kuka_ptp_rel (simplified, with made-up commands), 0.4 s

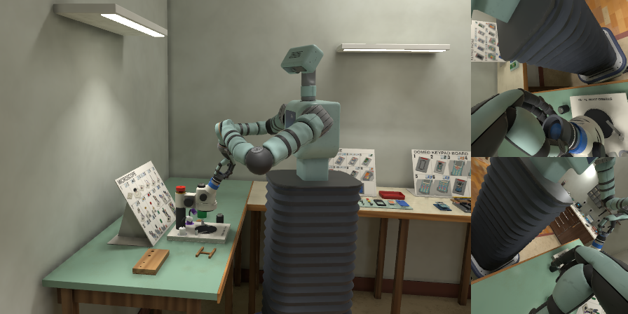R joints 3 74 -8 109 138 -98 -52, 302 -357 221, 0 0 -100, -17 99 0, 59, tips 12 -10 103, 12 88 104, 5 37 62. L joints 53 45 -49 120 109 -98 -44, 374 70 272, 51 -7 -86, 70 62 36, 32, tips 12 -13 104, 20 -58 105, 4 -59 105. Torso joints 335. Base. Camera 461 1665 631, -9 -98 -17, -100 9 2

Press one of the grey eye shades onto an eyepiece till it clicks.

R: PTP_REL {A1 -0.49, A2 0.14, A3 0.39, A4 0.37, A5 -0.04, A6 0.20, A7 -0.08}
R: GRIP(59.5)
L: PTP_REL {A1 0.48, A2 0.65, A3 0.05, A4 1.88, A5 0.31, A6 0.00, A7 1.52}
L: GRIP(32.5)
L: SET_thumb({thumb_x -4.0, thumb_y 36.3, thumb_z 12.0})
L: SET_index({index_x 2.0, index_y -16.4, index_z 4.7})
L: SET_middle({middle_x -0.8, middle_y -18.6, middle_z 6.9})
